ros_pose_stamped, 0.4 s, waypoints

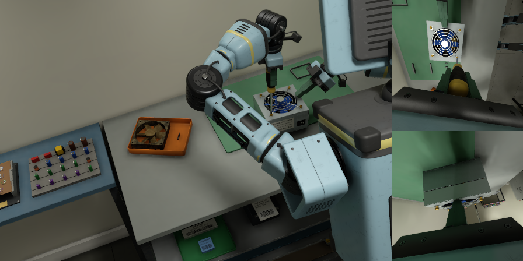R 554 22 113, 2 80 -59, -100 2 0, 0. L 499 148 269, 0 -1 -100, -98 17 0, 31. Base. Camera -572 575 1235, 69 -10 -71, -26 -96 -13
right_pose: {position: {x: 0.5538, y: 0.0219, z: 0.1127}, orientation: {x: -0.624, y: 0.639, z: 0.315, w: 0.322}}
right_gripper: {position: 0.0000}
left_pose: {position: {x: 0.4995, y: 0.1484, z: 0.2693}, orientation: {x: 0.643, y: -0.766, z: 0.002, w: 0.001}}
left_gripper: {position: 0.0306}
base: {forward: 0.0000, left: 0.0000, turn_left: 0.000}

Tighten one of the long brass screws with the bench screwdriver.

right_pose: {position: {x: 0.5530, y: 0.0215, z: 0.1055}, orientation: {x: -0.624, y: 0.643, z: 0.312, w: 0.316}}
left_pose: {position: {x: 0.5032, y: 0.1489, z: 0.2687}, orientation: {x: 0.922, y: -0.386, z: 0.003, w: 0.001}}
left_gripper: {position: 0.0000}
base: {forward: -0.0004, left: 0.0003, turn_left: 0.000}
